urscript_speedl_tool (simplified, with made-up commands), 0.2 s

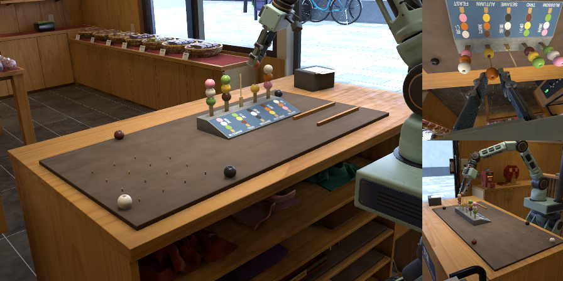R 128 273 1443, -41 88 26, -55 0 -84, 28. Base. Camera 468, -2 35 94, 100 5 0

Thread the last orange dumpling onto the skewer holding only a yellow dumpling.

speedl(in_tool([0.017, -0.001, 0.040, 0.00, 0.00, 0.00]), a=5)
rq_move(218)
set_base([0.000, 0.000, 0.00])
